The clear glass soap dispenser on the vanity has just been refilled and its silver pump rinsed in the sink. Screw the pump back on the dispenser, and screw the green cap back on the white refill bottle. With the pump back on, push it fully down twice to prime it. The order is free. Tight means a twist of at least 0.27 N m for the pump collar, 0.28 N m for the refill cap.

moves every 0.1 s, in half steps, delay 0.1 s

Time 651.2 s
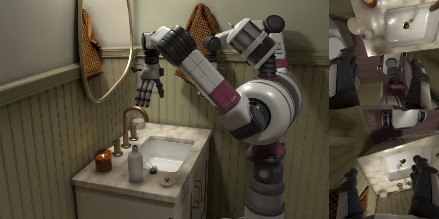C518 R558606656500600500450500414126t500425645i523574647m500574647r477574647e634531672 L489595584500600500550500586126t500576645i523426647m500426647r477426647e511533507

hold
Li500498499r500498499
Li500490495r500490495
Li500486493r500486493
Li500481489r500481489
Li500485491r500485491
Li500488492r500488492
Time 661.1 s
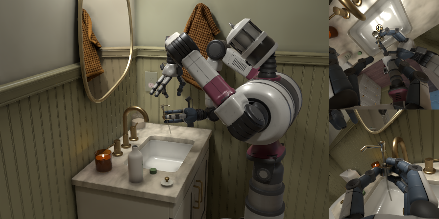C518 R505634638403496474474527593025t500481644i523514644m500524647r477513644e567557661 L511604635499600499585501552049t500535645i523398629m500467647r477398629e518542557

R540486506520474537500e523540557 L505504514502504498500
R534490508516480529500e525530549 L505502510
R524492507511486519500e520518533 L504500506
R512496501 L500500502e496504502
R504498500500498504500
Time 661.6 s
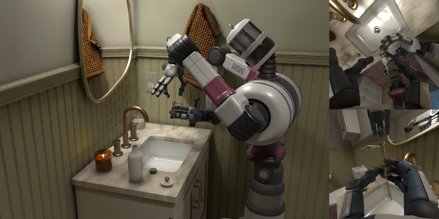C518 R515630639415475453451502587025t500481644i523514644m500524647r477513644e571565672 L513605639500600500587500550049t500535645i523398629m500467647r477398629e519544560

hold
R498500502500500500500
hold
hold
hold
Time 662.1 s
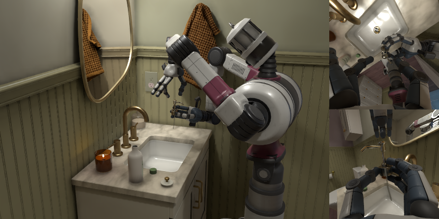C518 R515629639416474452450501587025t500481644i523514644m500524647r477513644e571565672 L513605639500600500587500550049t500535645i523398629m500467647r477398629e519544560

hold
hold
hold
hold
Rt500510497m500482494
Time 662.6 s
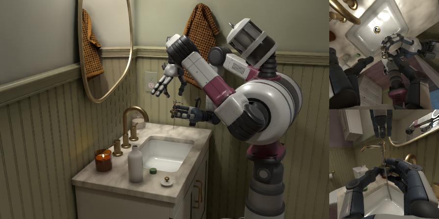C518 R515629639416474452450501587025t500481644i523514644m500524647r477513644e571565672 L513604639500600500587500550049t500535645i523398629m500467647r477398629e519544560

hold
L502502500
L502508500
L504516500
L504530500
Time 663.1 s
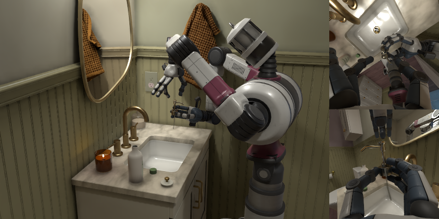C518 R515629639416474452450501587026t500481644i523514644m500524647r477513644e571565672 L513605639500600500587500550049t500535645i523398629m500467647r477398629e519544560

L506542500t500499500m500501500
L504554500t500495499i500501502m500508498r500501502
L502560500t500499500i500499500m500501500r500499500e486518503
L500556500t500494499i500502502m500509498r500502502e484520503
L500548500t500499501i500500499m500498501r500500499e488516501
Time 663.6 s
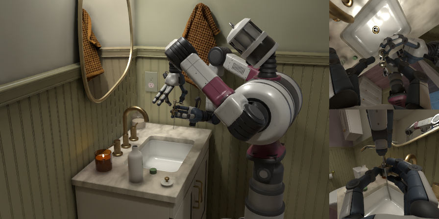C518 R515629639416474452450501587026t500481644i523514644m500524647r477513644e571565672 L514617639500600500587500550043t500532645i523397629m500472646r477397629e517547560

L500538498i500500499m500498501r500500499
L500528500i500499499r500499499
L500518500t500501500
L502510500
L500504500
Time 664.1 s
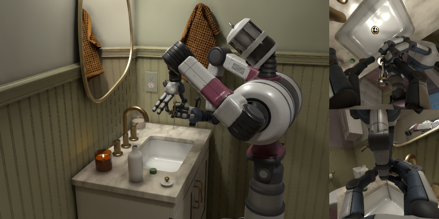C518 R515629639416474452450501587026t500481644i523514644m500524647r477513644e571565672 L514626639500600500587500550043t500532645i523397629m500470647r477397629e515550561

L500502500
Lt500495500m500505500
hold
Lt500495500m500505500
Lt500495500m500505500
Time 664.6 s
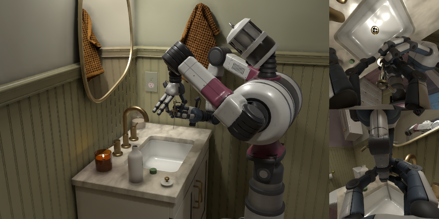C518 R515629639416474452450501587026t500481644i523514644m500524647r477513644e571565672 L514627639500600500587500550038t500529645i523397629m500474647r477397629e515550561

Lt500495500m500505500
Lt500495500m500506500
Lt500495500m500500499
Lt500497500
Lt500495498i500501501m500510497r500501501
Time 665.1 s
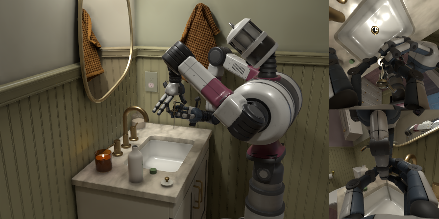C518 R515629639416474452450501587026t500481644i523514644m500524647r477513644e571565672 L514627639500600500587500550028t500523645i523397629m500477647r477397629e515550561

Lt500491496i500506505m500519494r500506505
Lt500486494m500526490
Li500506505m500524491r500506505
Li500506505r500506505
Li500506505r500506505
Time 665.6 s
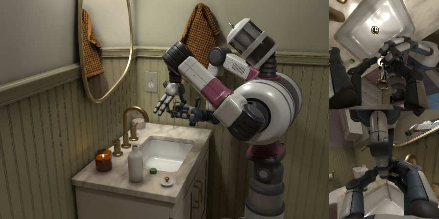C518 R515629639416474452450501587025t500481644i523514644m500524647r477513644e571565672 L514627639500600500587500550024t500521644i523404634m500479646r477404634e515550561

Li500507505r500507505
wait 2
Rt500507498i500499500m500488496 Li500503502r500503502
Rt500502499m500497499 Li500504502r500504502
Rt500499500i500501500m500501500r500501500
Rt500497500i500502500m500502500r500503500
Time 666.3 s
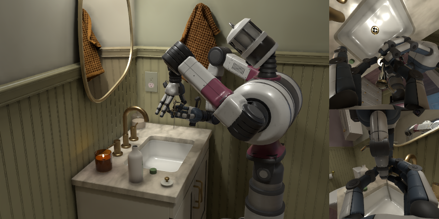C518 R515629639416474452450501587027t500481644i523514645m500525647r477513644e571565672 L514627639500600500587500550024t500521644i523413641m500479646r477413641e515550561

Rt500496500i500504500m500503500r500504500 Li500503502r500503502
Rt500494500i500507500m500504500r500508501 Li500504502r500504502
Rt500494500i500509501m500504500r500509502
Rt500495500i500508501m500501499r500509502
Ri500506501m500498499
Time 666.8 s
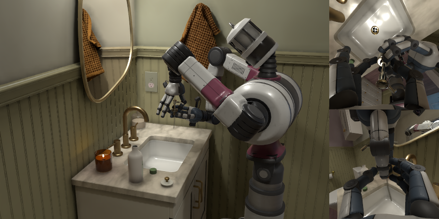C518 R515629639416474452450501587037t500475645i523521645m500530647r477520645e571565672 L514627639500600500587500550024t500521644i523419644m500479646r477419644e515550561

Ri500503501r500504501 Li500502500r500502500
Rt500494500i500507501m500503500r500508501
R506502504t500486500i500515500m500513500r500515500e513504515 Li500502501r500502501
R517506509t500478500i500522500m500521500r500522500e521506525
R525512519502502496500t500473500i500526500m500525500r500526500e530504530
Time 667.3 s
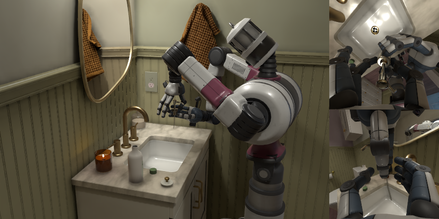C518 R516630640416474452450501587054t500464645i523535646m500536647r477535647e572565673 L514627639500600500587500550024t500521644i523422645m500479646r477422645e515550561

R527518525503506488500t500478500i500520500m500519500r500520500
R521522525507510478500
R513526525510514469500m500505500
R503528524512518461500
R497530526514522455500
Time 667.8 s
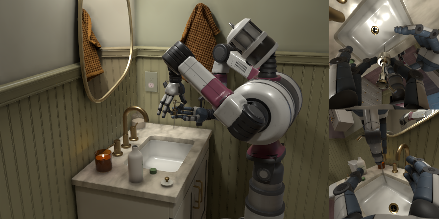C518 R521636646409493458458504591100t500440645i523558647m500558647r477558647e578562677 L514627639500600500587500550024t500521644i523422645m500479646r477422645e515550561

R493532526514522453500t500499500
R493536526514522455500
R491540528512524455500
R490544533510526455500
R488546533508528458500
